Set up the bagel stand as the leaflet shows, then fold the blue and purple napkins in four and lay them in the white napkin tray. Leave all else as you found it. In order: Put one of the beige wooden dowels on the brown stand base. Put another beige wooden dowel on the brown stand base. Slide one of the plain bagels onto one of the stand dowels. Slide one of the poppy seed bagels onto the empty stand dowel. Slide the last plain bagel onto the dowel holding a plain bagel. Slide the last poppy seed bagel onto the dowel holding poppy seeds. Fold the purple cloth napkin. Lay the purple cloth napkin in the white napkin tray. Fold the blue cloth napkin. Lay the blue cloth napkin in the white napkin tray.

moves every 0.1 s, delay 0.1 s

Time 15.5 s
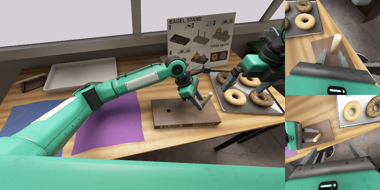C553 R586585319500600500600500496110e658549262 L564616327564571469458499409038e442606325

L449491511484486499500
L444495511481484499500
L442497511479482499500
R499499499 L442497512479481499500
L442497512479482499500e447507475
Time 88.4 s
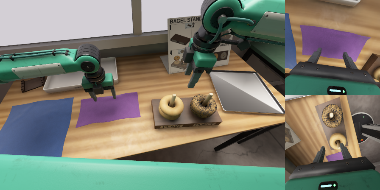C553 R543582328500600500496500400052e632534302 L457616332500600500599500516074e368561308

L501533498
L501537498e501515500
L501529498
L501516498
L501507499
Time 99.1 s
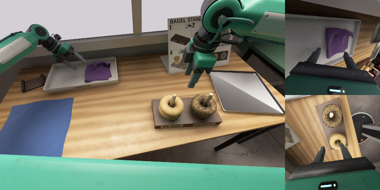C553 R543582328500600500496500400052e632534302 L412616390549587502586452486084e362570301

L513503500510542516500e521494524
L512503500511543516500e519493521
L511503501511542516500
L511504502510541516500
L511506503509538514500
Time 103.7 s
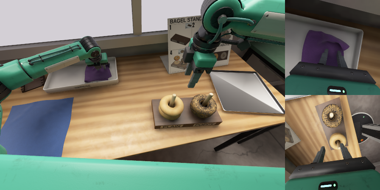C553 R543582328500600500496500400052e632534302 L436628399490591540597500522030e374575312

L496499515
L496501514
L497501514
L497502514
L497502513
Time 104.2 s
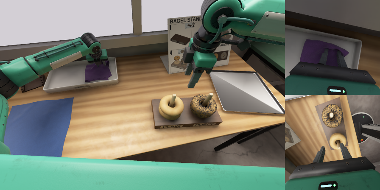C553 R543582328500600500496500400052e632534302 L434629408490591540598500522030e379575315

L497503511
L497503510
L498503508
L499502505
L500500502
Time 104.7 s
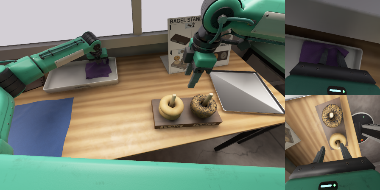C553 R543582328500600500496500400052e632534302 L432631415491591540598500522030e382577318

L500496499
L501486495e498492500
L502476490e495488499
L504469483e491487496
L505467478
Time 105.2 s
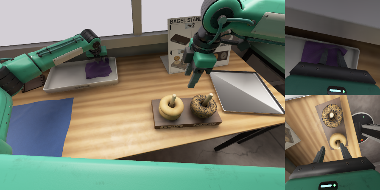C553 R543582328500600500496500400052e632534302 L433625412490591541598500522030e379572317

L504472481
L503480486
L502489492
hold
hold
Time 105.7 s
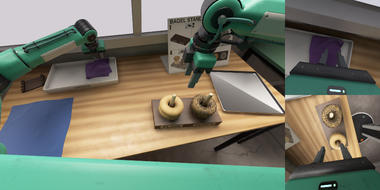C553 R543582328500600500496500400052e632534302 L434614405490591541598500522030e376569315

hold
L503500497498505500490
L506500494496512500500
L510501490492521501500
L513502487489529501500
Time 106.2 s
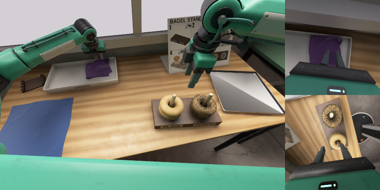C553 R543582328500600500496500400052e632534302 L436614404495593537600501509020e376569315

L515504488488533501500
L515506490488534502500e512496510
L514508494488535505500
L512509498490536507500
L511511500491535507500
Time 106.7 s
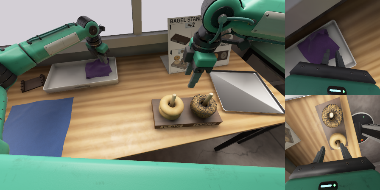C553 R543582328500600500496500400052e632533302 L445618399506599511580502441020e383567320

L510511501492532506500
L507508501494524505500
L504504500497516503500
L502501499499508501500
hold
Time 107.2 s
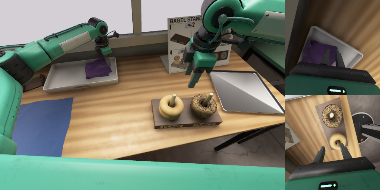C553 R543582328500600500496500400052e632533302 L448623400501600500551500414020e392568325

hold
hold
L500505500501501501500
L499512501502502502500
L499517502503502502500
L499519502503501502500
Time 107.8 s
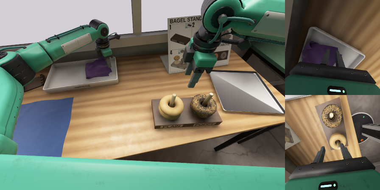C553 R543582328500600500496500400052e632533302 L448626401499600502549502413020e392570325

L499515501e504505501
L499508500e503501501
hold
L500500498500501500500
hold
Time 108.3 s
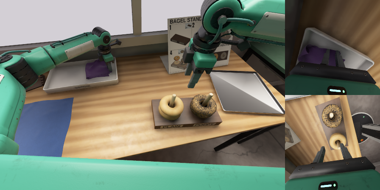C553 R543582328500600500496500400052e632534302 L448633401497600504548505413020e393572325

hold
hold
L500500499
L500501499
L500501499
L500502499
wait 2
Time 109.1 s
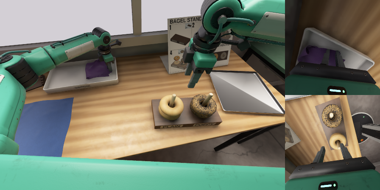C553 R543582328500600500496500400052e632534302 L448633402497600504548505412020e393572325

hold
L500502498
L501502495500501500500
L501501491500502500500
L501502488500503500500
L501502487500503500500
L502502487500503500500
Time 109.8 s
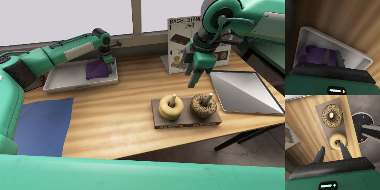C553 R543582328500600500496500400052e632534302 L448633399498600504545505411020e391572324

L502502487500503500500
L502502487500503500500
L501502488500503500500
L500502490500503500500
L500502494
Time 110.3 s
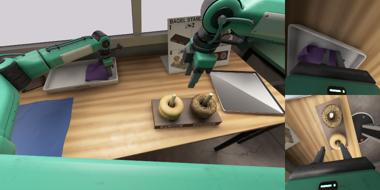C553 R543582328500600500496500400052e632534302 L449633392498600504539505408020e387573322

L500502497
hold
hold
L500502499500500500510
L499502501
L498502503500500500519
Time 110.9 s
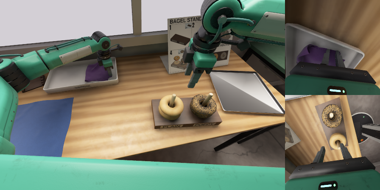C553 R543582328500600500496500400052e632534302 L449633391498600504538505408021e387573322

L498503504
L498503504500500500509
L497502504
L497502504501500500510
L497502505
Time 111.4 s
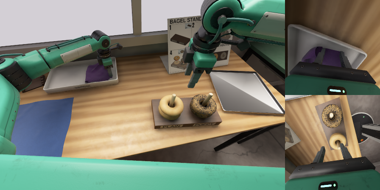C553 R543582328500600500496500400052e632534302 L449633394498600503538503408049e388573323

L497502505501500500509
L497502505
L497502505501500500510
L497502505
L497502504501500500510
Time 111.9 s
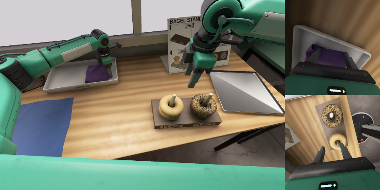C553 R543582328500600500496500400052e632534302 L447633397499600503538503408079e389573323

L497502505
L497502505501500501510
L497502505
L497502504501500500509
L497502505
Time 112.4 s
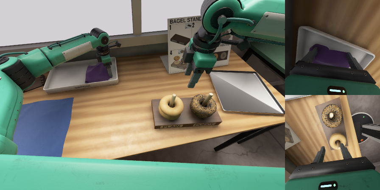C553 R543582328500600500496500400052e632534302 L446633399498600503538503408099e390572324

L497502504
L498502503
hold
hold
hold
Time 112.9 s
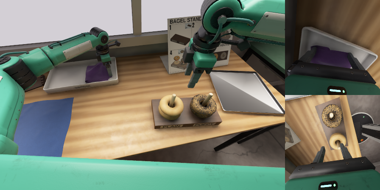C553 R543582328500600500496500400052e632534302 L445633401499600502538503408108e391573325

hold
L499503500500500500500
L499504499498500499500
L499503499498500499500
L499503499
L500504499
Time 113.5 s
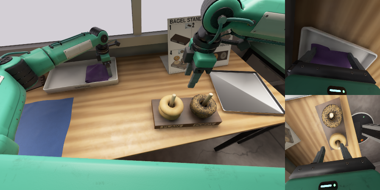C553 R543582328500600500496500400052e632534302 L445633401500600499538500408108e392573325

hold
hold
L500499499
L500497499
L500490498
L500480496
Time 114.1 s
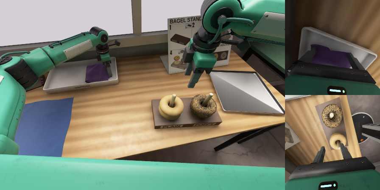C553 R543582328500600500496500400052e632534301 L445633400500600499538499408108e392573325

L501473494
L501472493
L500477494
L501485495
L501492497
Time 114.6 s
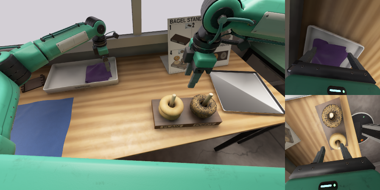C553 R543582328500600500496500400052e632534302 L446620398500600500538500408108e389568324

hold
hold
hold
L501501496500503500460
L501503492500507500460
L502505488500511500460
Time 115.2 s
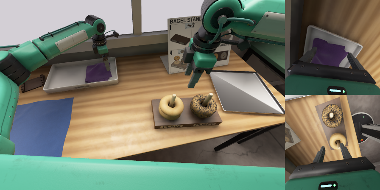C553 R543582328500600500496500400052e632534302 L446619397500600500537500407097e389567324

L503507485500514500476
L503508484500515500500e494502496
L503507484500516500500e494501496
L503506484500516500500e494502496
L503508484500515500500
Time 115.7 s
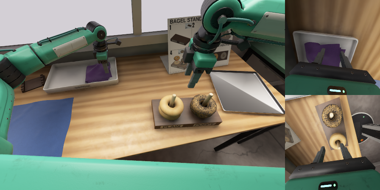C553 R543582328500600500496500400052e632534302 L448623390500600500511500401052e385569321

L503508487500512499500
L502510490500509499500
L501512494500505500500
L501513498
L501511499
